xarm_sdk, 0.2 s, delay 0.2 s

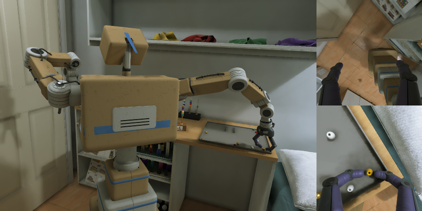R -169 -749 11, 4 -19 -98, -98 -19 0, 22, tips 0 -20 130, 0 18 131. L 409 216 137, 0 0 -100, 0 -100 0, 126, tips 0 75 146, 0 -74 147. Base. Camera -936 276 521, 88 -41 -25, -41 -91 5
right.set_servo_cartesian([-168.8, -749.2, 10.8, -179.9, -11.1, -79.2])
right.set_gripper_position(146)
right.move_thumb(0.0, -19.9, 129.6)
right.move_index(0.0, 18.4, 130.6)
left.set_servo_cartesian([408.5, 216.1, 136.6, -180.0, 0.1, 0.0])
left.set_gripper_position(850)
left.move_thumb(0.0, 74.6, 146.0)
left.move_index(0.0, -74.0, 146.6)
base.move(0.0, 0.0, 0.0)

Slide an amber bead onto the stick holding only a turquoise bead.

right.set_servo_cartesian([-169.1, -748.3, 5.3, -179.9, -11.2, -79.1])
right.set_gripper_position(147)
right.move_thumb(0.0, -19.8, 129.8)
right.move_index(0.0, 19.3, 130.3)
left.set_servo_cartesian([408.4, 216.2, 136.7, -180.0, 0.0, 0.0])
base.move(0.2, 0.1, 0.0)
